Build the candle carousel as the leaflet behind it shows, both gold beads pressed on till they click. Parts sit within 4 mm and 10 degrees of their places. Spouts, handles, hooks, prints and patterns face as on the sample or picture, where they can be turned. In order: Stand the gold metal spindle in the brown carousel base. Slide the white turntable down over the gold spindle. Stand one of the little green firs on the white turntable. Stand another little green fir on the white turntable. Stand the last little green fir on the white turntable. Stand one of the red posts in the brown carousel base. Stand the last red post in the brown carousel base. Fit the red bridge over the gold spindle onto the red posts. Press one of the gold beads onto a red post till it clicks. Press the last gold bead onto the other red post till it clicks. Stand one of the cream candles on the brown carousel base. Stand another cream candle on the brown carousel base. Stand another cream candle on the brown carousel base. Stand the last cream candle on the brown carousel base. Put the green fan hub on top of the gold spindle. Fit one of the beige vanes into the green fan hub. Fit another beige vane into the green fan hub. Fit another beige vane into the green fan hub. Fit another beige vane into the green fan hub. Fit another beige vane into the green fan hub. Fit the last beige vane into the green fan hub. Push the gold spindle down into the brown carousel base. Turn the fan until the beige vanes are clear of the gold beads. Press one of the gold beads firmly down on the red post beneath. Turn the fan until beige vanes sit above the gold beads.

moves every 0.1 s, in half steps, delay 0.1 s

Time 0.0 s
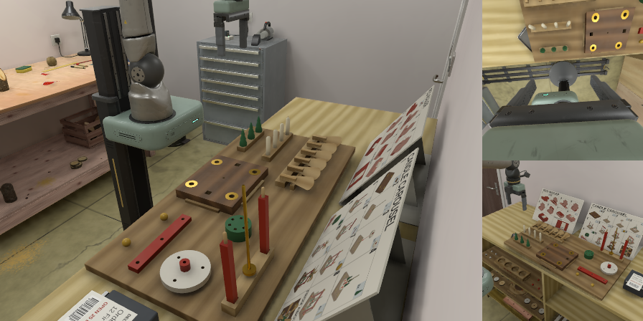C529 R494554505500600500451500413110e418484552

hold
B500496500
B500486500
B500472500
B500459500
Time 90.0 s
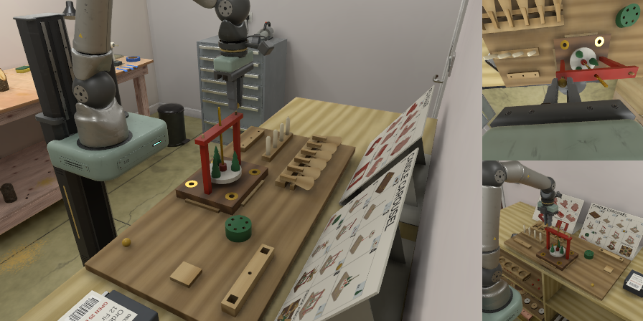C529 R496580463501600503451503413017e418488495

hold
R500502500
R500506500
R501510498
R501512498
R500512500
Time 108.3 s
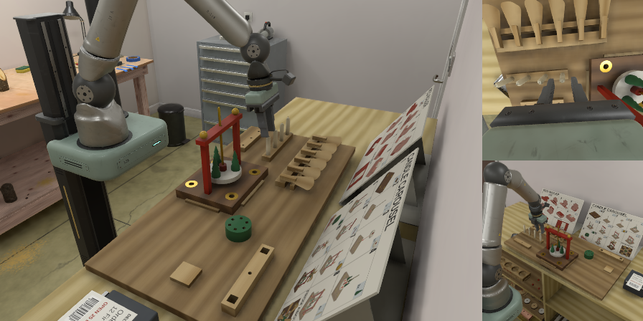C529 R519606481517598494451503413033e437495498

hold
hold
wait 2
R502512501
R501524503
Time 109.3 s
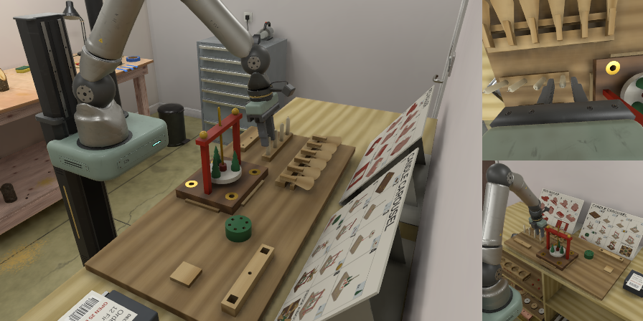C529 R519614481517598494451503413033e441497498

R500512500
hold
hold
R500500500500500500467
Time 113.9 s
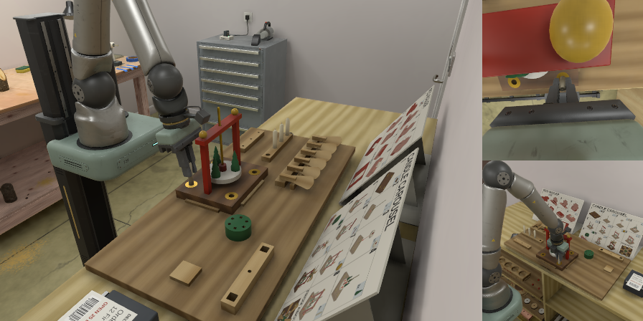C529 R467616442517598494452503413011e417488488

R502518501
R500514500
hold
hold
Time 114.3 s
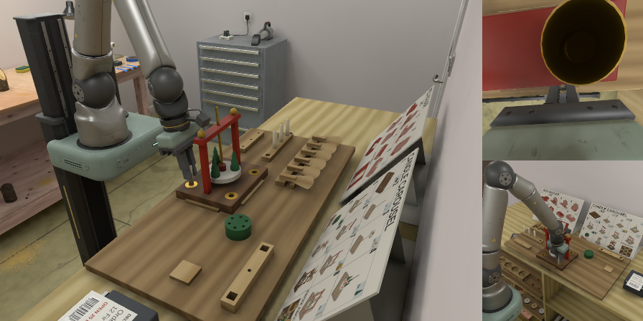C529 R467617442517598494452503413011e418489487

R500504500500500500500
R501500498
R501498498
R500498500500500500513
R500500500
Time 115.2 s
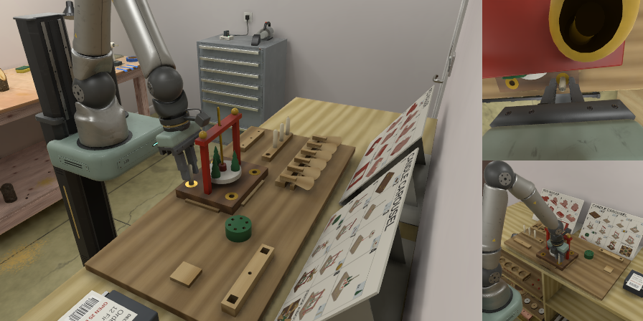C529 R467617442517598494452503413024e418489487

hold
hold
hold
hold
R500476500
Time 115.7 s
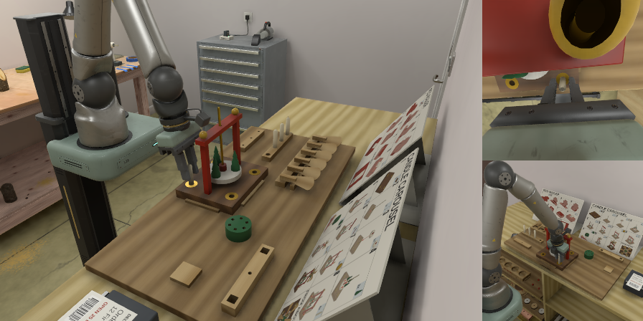C529 R467617442517598494452503413024e418489487

R502454501
R504440510
R513440522
R527450545
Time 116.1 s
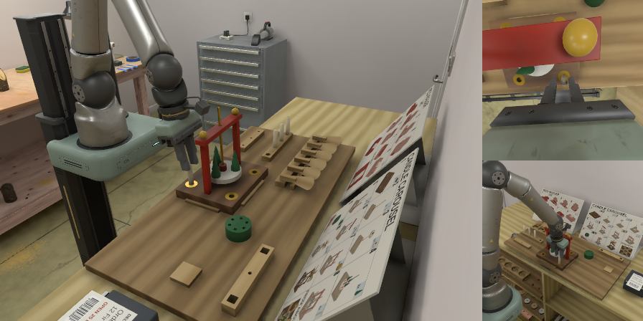C529 R468610443517598494452503413024e412487491

R543466569500502500508
R552478584
R555486587
R561492585
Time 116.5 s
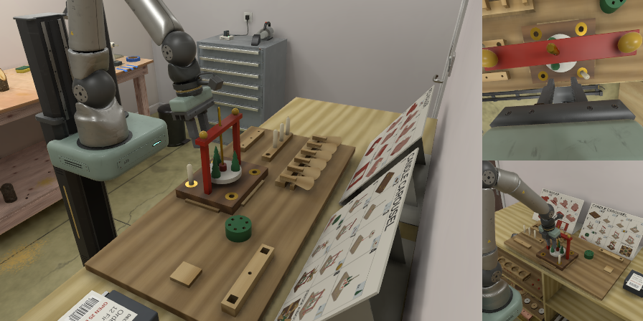C529 R476600457517598494451503413032e407485498

R566496583500502500500
R572496579
R577496570
R584496560
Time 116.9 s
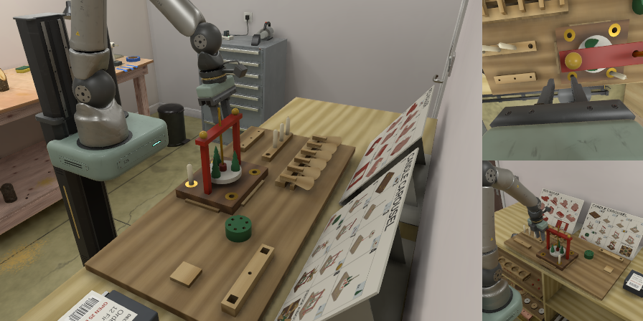C529 R490598475517598493450502414032e412486500

R591496552e565518511
R596498545500498500500
R595502538
R581514528501498498500
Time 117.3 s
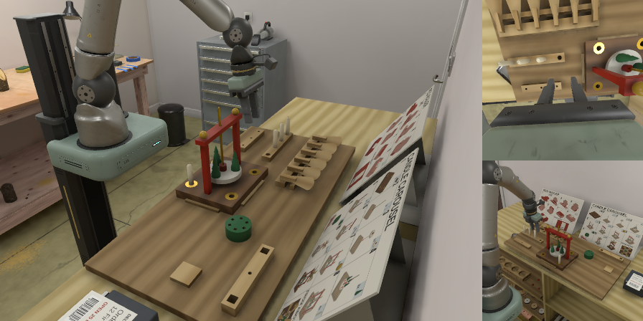C529 R507598486516598493450502413032e426490502

R564526524
R538536513
R516538504
R502524501
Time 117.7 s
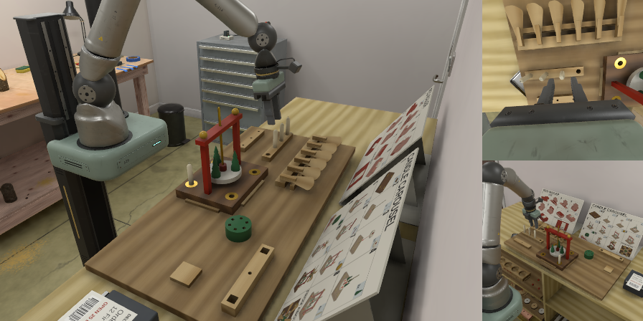C529 R524602492517598494451503413032e439495503

hold
R499502502
hold
R500502500
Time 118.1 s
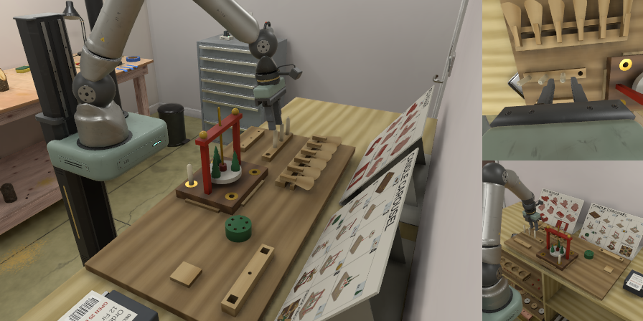C529 R525606492517598494451503413032e441496503

R499512497
R501524498
R500536500
R499542502502500501500
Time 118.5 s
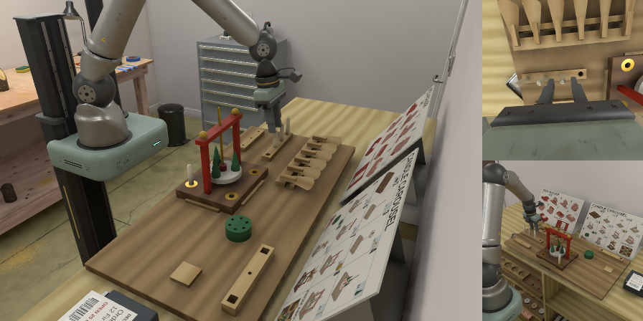C529 R524608492517598494451503413032e442497503

R502536501
R500524500
R500512500
hold
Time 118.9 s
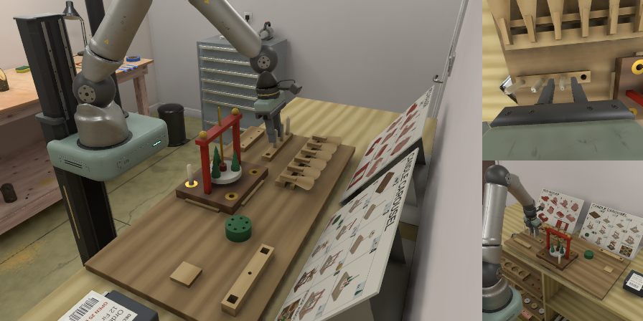C529 R525616492517598495451503413032e446500502

hold
R498498499500500500468
hold
R500500500
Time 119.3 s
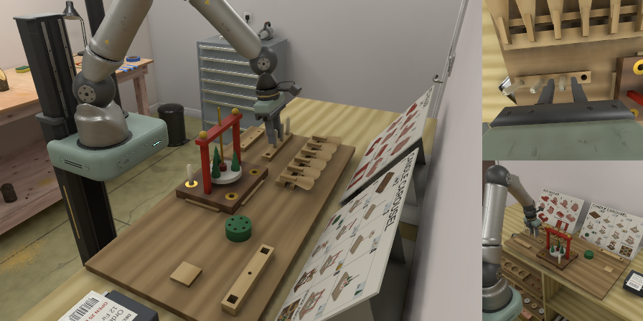C529 R525617492517598495451503413023e446500502

hold
hold
hold
R500476500
R496450499
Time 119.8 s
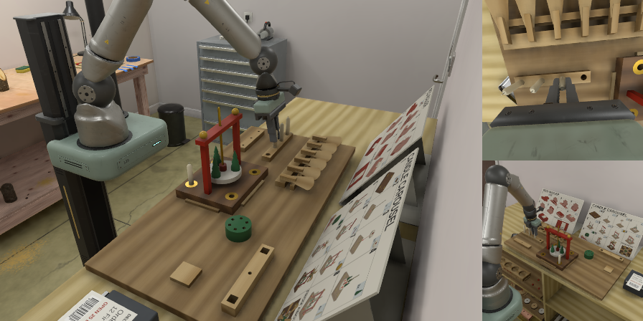C529 R525617492517598495451503413011e446500502

R481438493
R466438484
R438448473
R415462466
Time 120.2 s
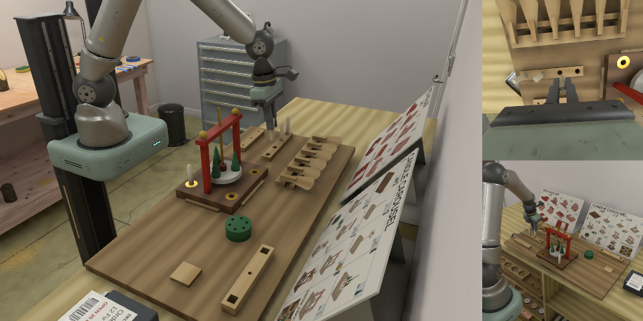C529 R521605490517598495451504413011e437495502

R402478458
R403488452499502502500
R406502445
R409514442499500502500
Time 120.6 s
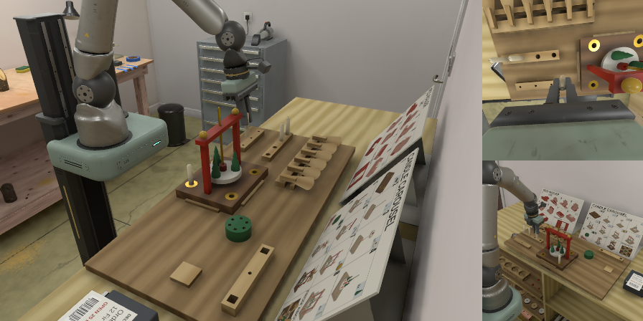C529 R501599481517598494451504413011e419488501

R422528447499498502500
R440538456
R466546473
R486544488
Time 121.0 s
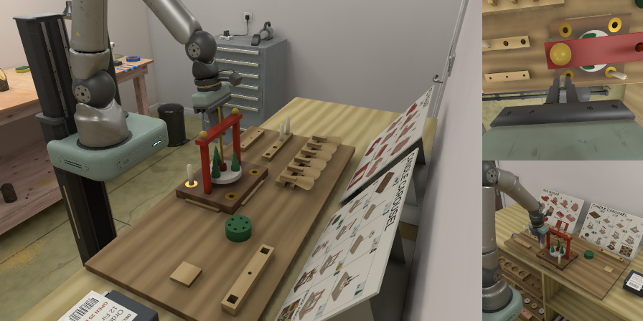C529 R484604470516599494451503413011e412486499

R497526497500500500500
hold
hold
R502500501
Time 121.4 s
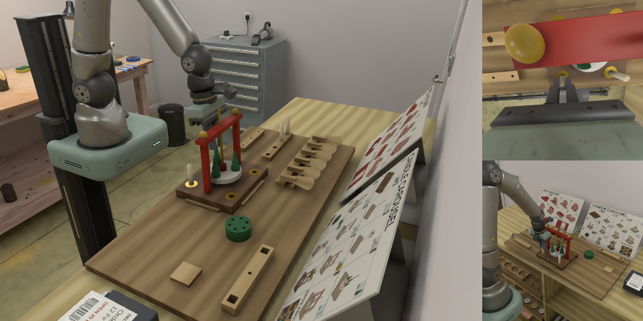C529 R482610469516599494451503413011e415487497

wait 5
R500502500
R500508500
R500510500
R500510500
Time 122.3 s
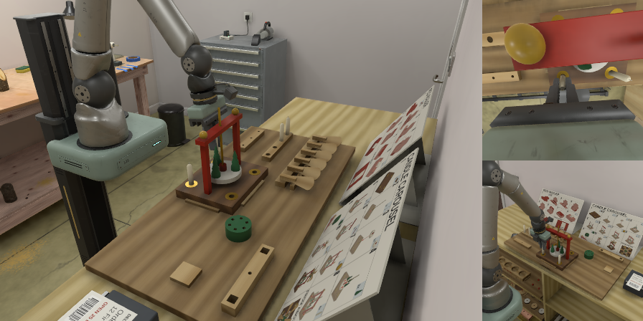C529 R482611469516599494451503413011e416487497

R500512500
R500512500
R500512500
R500514500
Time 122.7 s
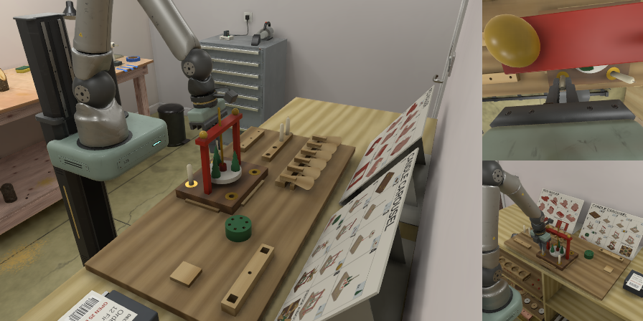C529 R482613469516599494451503413011e418487496

R503514499
R503516499
R503518499
R503522499
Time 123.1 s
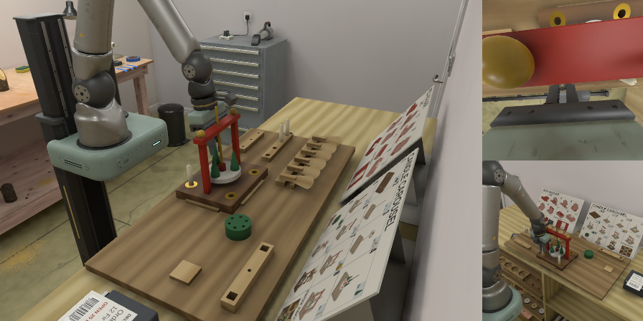C529 R482615469516599495451503413011e419488496

R503522499
hold
R501512498
hold
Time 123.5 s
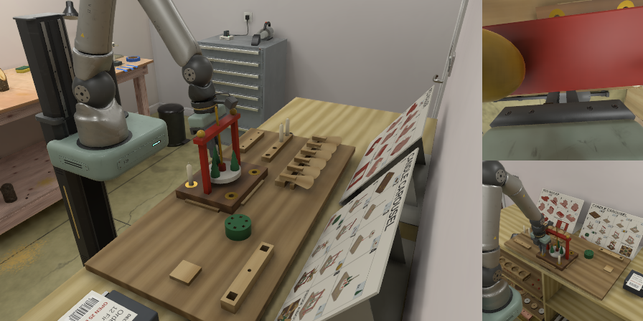C529 R482617469516599494451503413011e421488495

R501500498
R503500499
hold
hold
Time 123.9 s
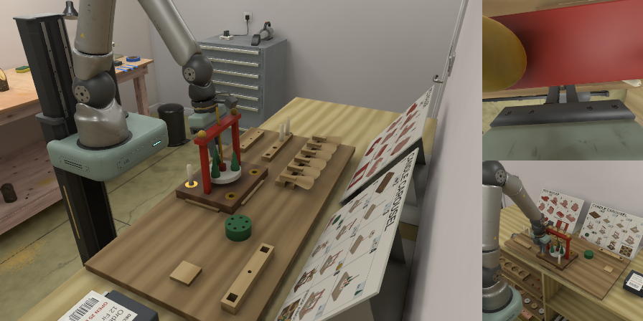C529 R482616469516599495451503413011e421488495

hold
hold
hold
hold
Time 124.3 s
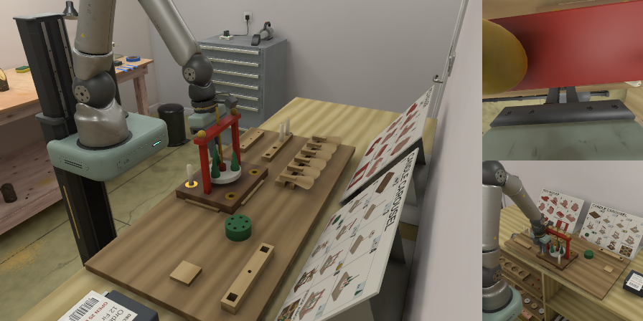C529 R482616469516599495451503413011e421488496

hold
R503502499499500497500
hold
R503500499501500498513
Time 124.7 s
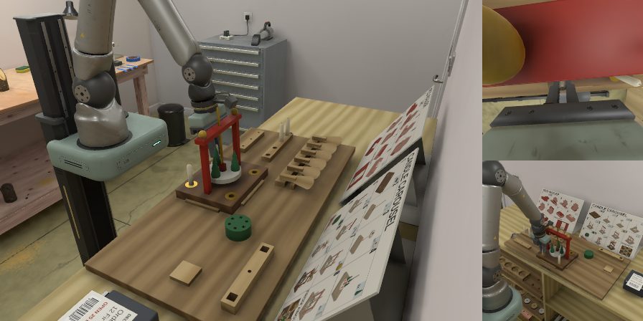C529 R482616469516599494451503413011e421488496

hold
hold
hold
hold
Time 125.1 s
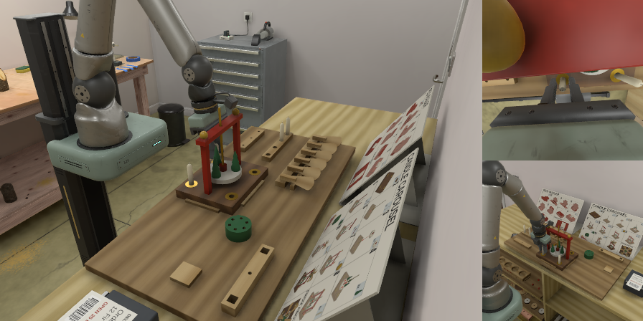C529 R482616469517598495451504413024e421488495

hold
hold
R500478500
R500456500
R502440505499500502500
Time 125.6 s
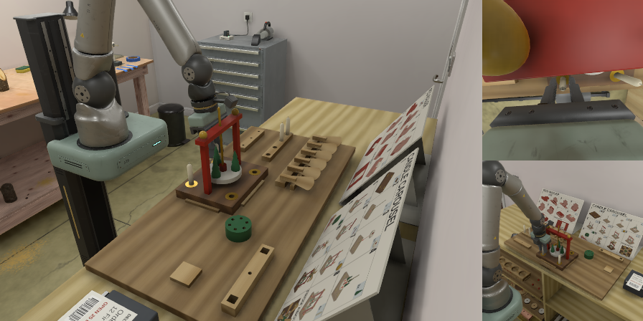C529 R482615469517598495451504413024e419488496

R513436512502500505500
R530446532506500511500
R549460550509500515508
R564474560510500519500
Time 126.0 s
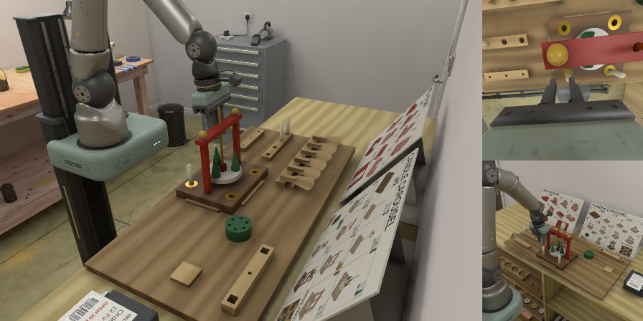C529 R485602472513599497451504413024e413486499

R572480561511500522500
R578488557513500522500
R582494553513500520500
R583496551513498520500
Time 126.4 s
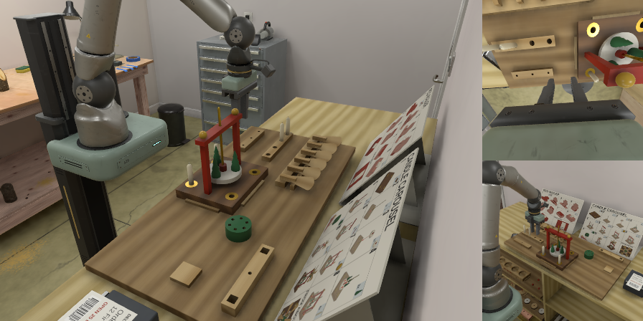C529 R501597485497600505450503413032e427490499

R583498551513498520500
R582504548511498520500
R580510547511498520500
R567522538508500516500
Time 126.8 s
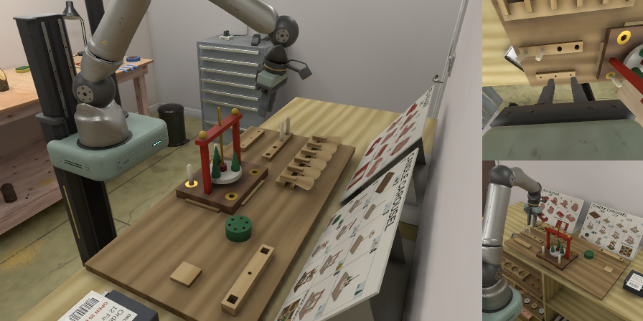C529 R519596496481597514451503413032e448502498

R549534528506500511500
R527538518505500504500
R512538507
R502522501
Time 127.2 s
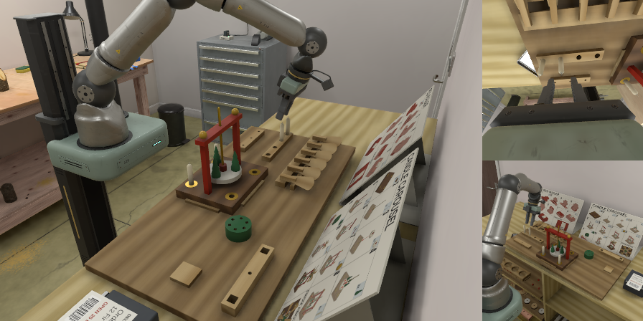C529 R530603503472594519451503413032e463514498

R500508500500500500500
hold
R501500498
hold
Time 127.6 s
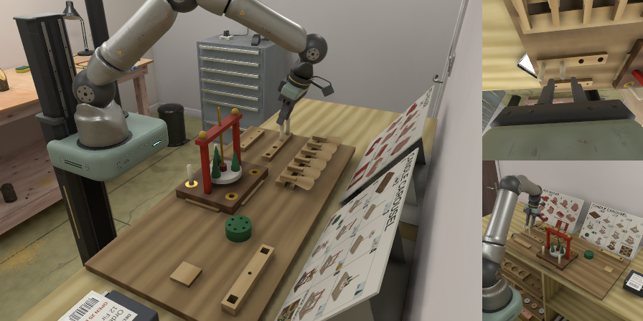C529 R530606503472594519451503413032e464515498

hold
hold
R499498497
hold
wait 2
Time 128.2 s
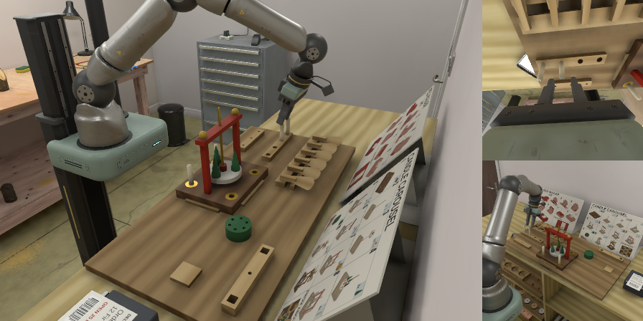C529 R530606502472594519451503413032e463515497

R499512502
R501526503
R501538503
R501542503
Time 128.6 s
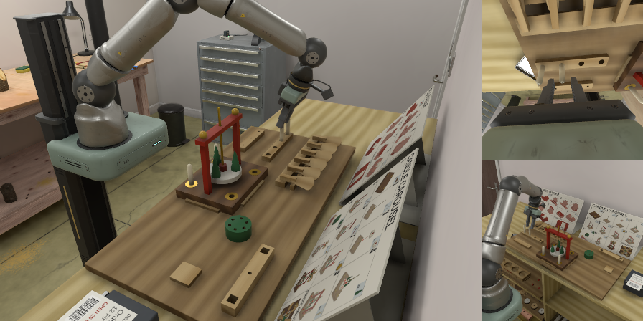C529 R530608503472594519451503413032e464516497

R499536502
R499526502
R500512500
hold
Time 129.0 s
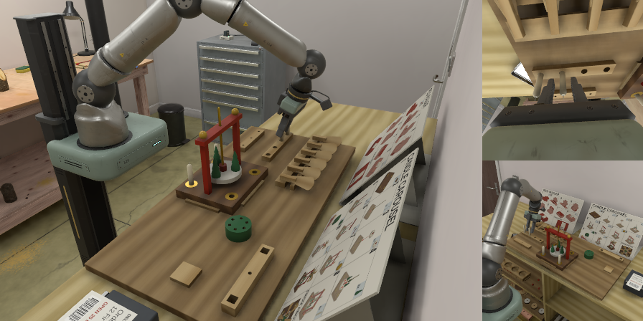C529 R530616503472594519451503413032e467519497

hold
R500500500500500500468
hold
hold
hold
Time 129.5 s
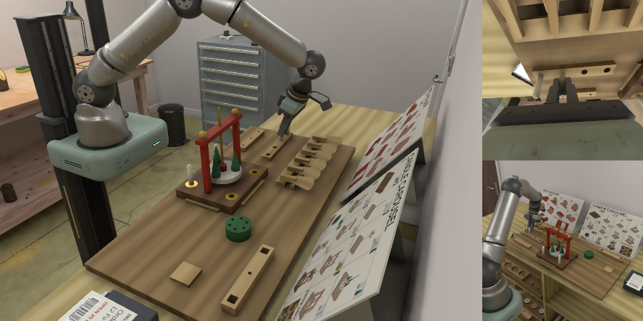C529 R530616503472594519451503413011e467519497

hold
hold
R500476500
R498452495
R492442482
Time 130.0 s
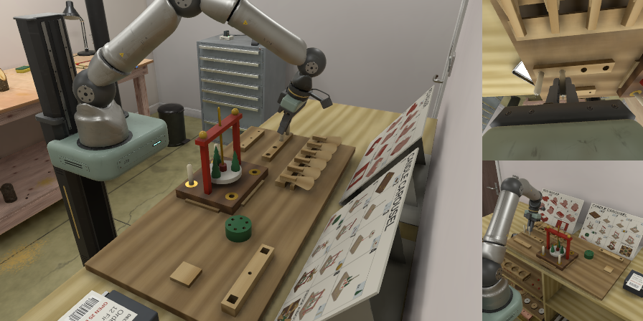C529 R530613503472594519451503413011e466518497

R484448465
R473460439
R462474418
R456486405
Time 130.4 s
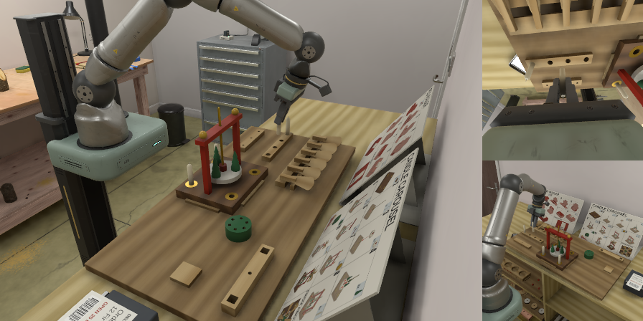C529 R526603493472594519451503413011e461512494

R455492402
R455496402
R455498402
R455500402
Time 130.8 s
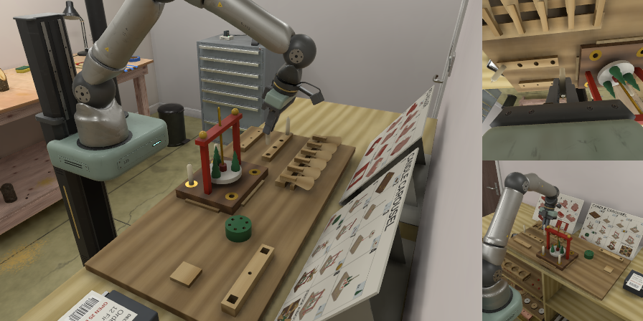C529 R516601472472594519451503413011e454508487

R455500402
R453502403
R451504407
R449508406
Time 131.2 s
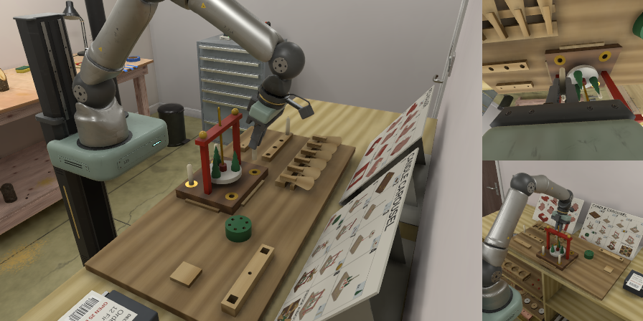C529 R506601450472594519451503413011e450508478

R448512410
R450520420
R459530436
R474538462
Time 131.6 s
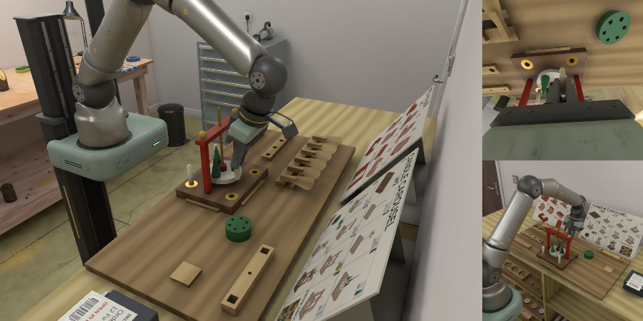C529 R495605432472594519451503413011e447509470

R489540485
R497526497
hold
hold
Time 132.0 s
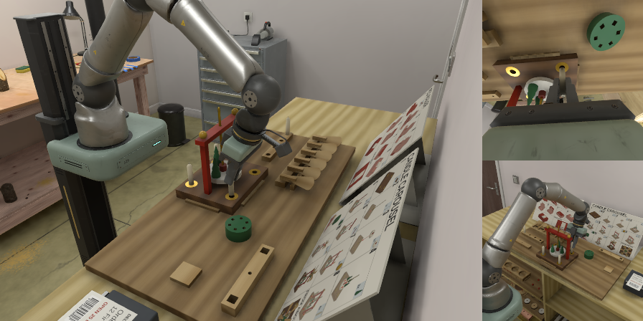C529 R492612428472594519451503413011e448511467

hold
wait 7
R502502501
R502504501501500503500
R500508500
